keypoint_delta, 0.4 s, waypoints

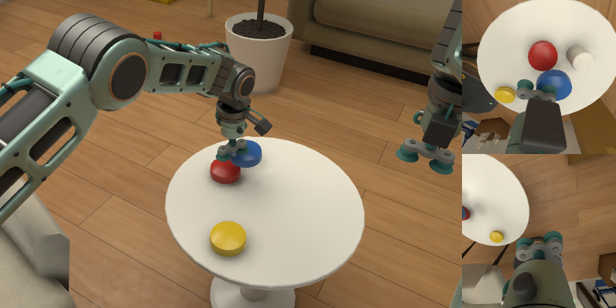R 296 382 435, 0 100 0, 86 0 -51, 40. L 20 583 676, 2 100 1, 87 -3 49, 0. Camera 1115, 2 65 76, 100 -3 0

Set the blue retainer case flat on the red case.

R500500500 L460512514494501498494500498
